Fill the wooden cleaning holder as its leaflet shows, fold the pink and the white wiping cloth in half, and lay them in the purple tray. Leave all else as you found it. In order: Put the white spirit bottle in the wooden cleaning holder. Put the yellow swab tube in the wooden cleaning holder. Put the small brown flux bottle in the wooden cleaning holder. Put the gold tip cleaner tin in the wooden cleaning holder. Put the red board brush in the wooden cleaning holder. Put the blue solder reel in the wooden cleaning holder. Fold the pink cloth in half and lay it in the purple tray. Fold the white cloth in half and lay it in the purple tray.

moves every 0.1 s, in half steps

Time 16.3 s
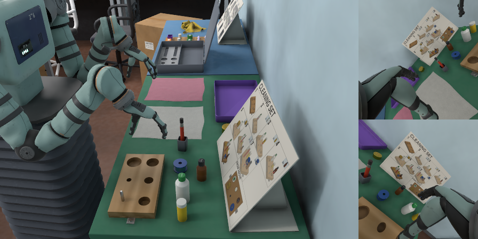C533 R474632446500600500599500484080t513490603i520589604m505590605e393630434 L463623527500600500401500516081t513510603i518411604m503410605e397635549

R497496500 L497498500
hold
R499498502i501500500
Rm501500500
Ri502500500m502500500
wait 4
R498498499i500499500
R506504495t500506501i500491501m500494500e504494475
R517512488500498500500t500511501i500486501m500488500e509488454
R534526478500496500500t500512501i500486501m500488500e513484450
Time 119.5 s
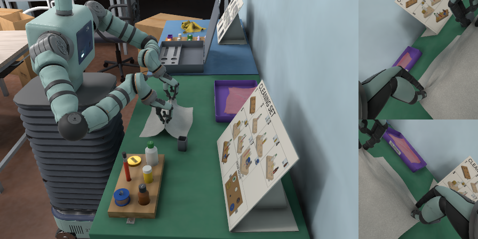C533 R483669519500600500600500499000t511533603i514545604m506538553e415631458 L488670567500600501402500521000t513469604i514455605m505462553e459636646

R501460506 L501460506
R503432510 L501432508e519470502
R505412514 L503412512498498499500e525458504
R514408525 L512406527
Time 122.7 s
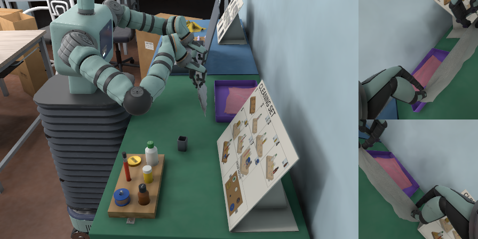C533 R516642539500600500600500501000t511533603i514545604m506538553e464618472 L520642587500600500402500518000t513469604i514455605m505462553e484620662

hold
hold
hold
hold
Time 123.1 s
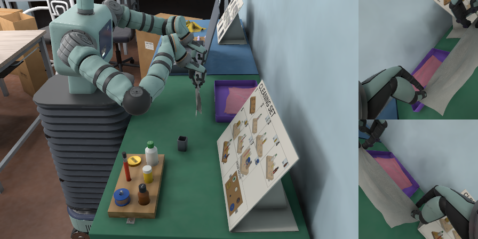C533 R516642539500600500600500501000t511533603i514545604m506538553e464619472 L520642587500600500402500518000t513469604i514455605m505462553e484621662

hold
hold
hold
hold
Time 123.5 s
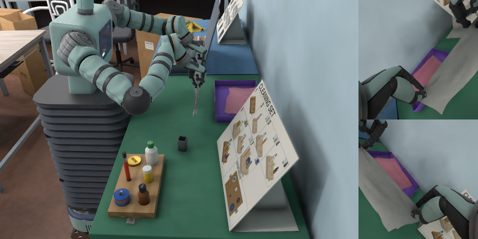C533 R516642539500600500600500501000t511533603i514545604m506538553e464619472 L520642587500600500402500518000t513469604i514455605m505462553e484620662

hold
hold
hold
hold
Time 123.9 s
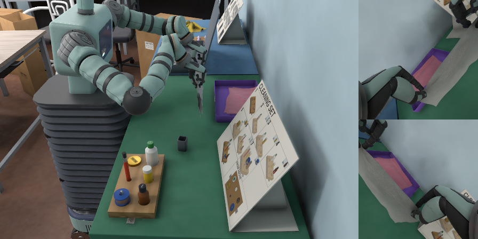C533 R516642539500600500600500501000t511533603i514545604m506538553e464619472 L520642587500600500402500518000t513469604i514455605m505462553e484620662

hold
hold
hold
R506500515 L506500515
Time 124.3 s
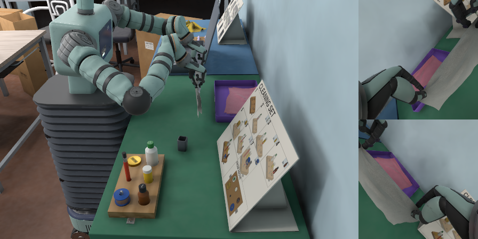C533 R516642539500600500600500501000t511533603i514545604m506538553e464619472 L520642588500600499402500518000t513469604i514455605m505462553e484620662

R516502532 L516504532
R531508556 L531508556
R544514571 L543514572
R558518566500498497500 L554520568
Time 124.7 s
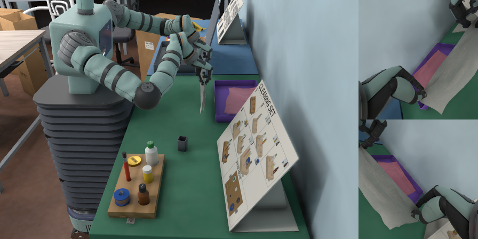C533 R525645551500600500600500502000t511533603i514545604m506538553e471620483 L529645600500600499402500518000t513469604i514455605m505462553e479622670

R564522551499498494500 L563524550501500496500
R568526523501500488500 L568524523500500490500
R567526500502500484500 L568526503498500483500
R567526490503500480500 L568526493497500480500
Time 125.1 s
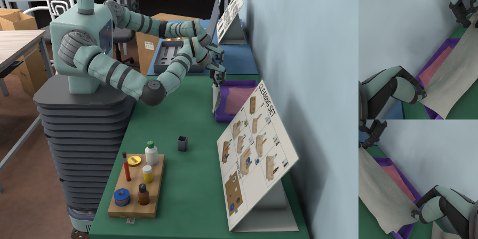C533 R540651556507600500600493502000t511533603i514545604m506538553e474623492 L544651605508600498402508518000t513468604i514455605m505462553e477625671

R569528492501500478500 L566526492497500480500
R566530495500500480500 L565530494497500480500
R562534494500500483500 L562534494498498483500
R558538493500500483500 L558540493496500485500
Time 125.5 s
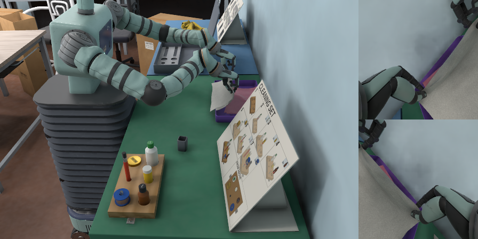C533 R555659555520598500598480502000t511533603i514545604m506538553e475625496 L559659603520598497404520517000t513468604i514455605m505462553e478629665

R552542494500500483500 L550542493498500483500
R546544495502498481500 L545544494497500480500
R545546494502498481500 L543546492497500480500
R545548494502500481500 L543548492496500482500
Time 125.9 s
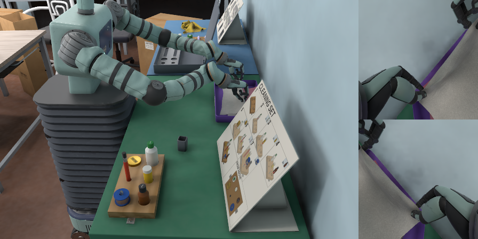C533 R567669554532595501595468502000t511533603i514545604m506538553e475628502 L571669602532595495407532517000t513468604i514455605m505462553e478632659

R544546495502500481500 L543546492496500482500
R535538494501500486500 L535538494498500486500
R524528495500500490500 L524526495499500492500
R512512497 L511512496
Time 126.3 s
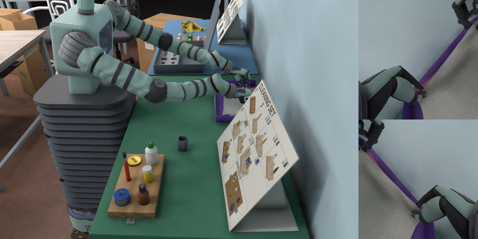C533 R574677553540591501591460502000t511533603i514545604m506538553e475630509 L578677602539592493410540516000t513468604i514455605m505462553e479635651

R501500498 L501500498500500497500
hold
hold
L497496498
